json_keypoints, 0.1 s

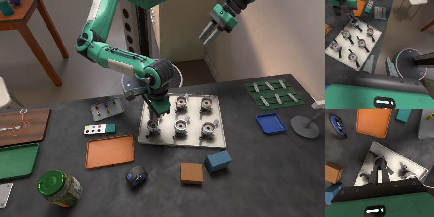R 621 -592 99, -3 -14 -99, -97 26 -1, 11. L 591 -253 260, -32 -51 -80, -85 53 0, 35. Camera 902 -853 655, -41 46 -79, 74 67 0
{"right": {"points": [624.9, -575.3, 217.8, 636.0, -595.9, 99.1, 606.4, -587.9, 98.9]}, "left": {"points": [629.0, -192.1, 355.9, 567.6, -238.3, 259.7, 613.9, -267.3, 259.6]}}

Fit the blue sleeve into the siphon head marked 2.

{"right": {"points": [622.9, -576.9, 212.5, 629.2, -594.7, 93.5, 609.9, -589.5, 93.4]}, "left": {"points": [628.9, -192.1, 355.9, 567.4, -238.3, 259.8, 613.8, -267.3, 259.6]}}
